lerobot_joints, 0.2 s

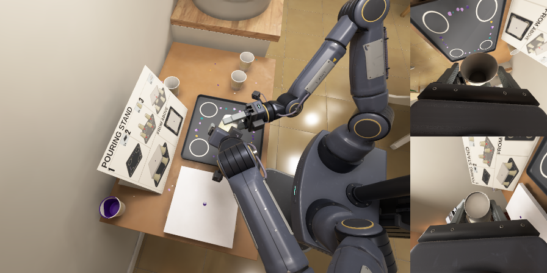R joints 22 39 42 129 162 43 60, 507 1 258, 76 64 -11, -14 -1 -99, 53. L joints 32 39 66 100 145 -44 124, 502 30 256, 24 -61 -75, 95 0 31, 92. Torso joints 514. Base. Camera 471 313 838, 14 -39 -91, -93 -37 2
{"right_j1.pos": 22.2, "right_j2.pos": 38.6, "right_j3.pos": 41.7, "right_j4.pos": 128.6, "right_j5.pos": 161.8, "right_j6.pos": 43.0, "right_j7.pos": 60.2, "right_grip.pos": 48, "left_j1.pos": 32.0, "left_j2.pos": 39.4, "left_j3.pos": 65.5, "left_j4.pos": 99.8, "left_j5.pos": 145.0, "left_j6.pos": -43.8, "left_j7.pos": 123.8, "left_grip.pos": 83, "t1.pos": 513.5, "forward.pos": 0.0, "left.pos": 0.0, "turn_left.pos": 0.0}

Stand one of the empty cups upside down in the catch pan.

{"right_j1.pos": 20.3, "right_j2.pos": 38.1, "right_j3.pos": 39.6, "right_j4.pos": 126.9, "right_j5.pos": 161.4, "right_j6.pos": 40.1, "right_j7.pos": 57.3, "right_grip.pos": 45, "left_j1.pos": 36.5, "left_j2.pos": 37.0, "left_j3.pos": 69.9, "left_j4.pos": 99.8, "left_j5.pos": 145.8, "left_j6.pos": -47.8, "left_j7.pos": 120.4, "left_grip.pos": 83, "t1.pos": 513.8, "forward.pos": 0.1, "left.pos": -0.2, "turn_left.pos": 0.0}
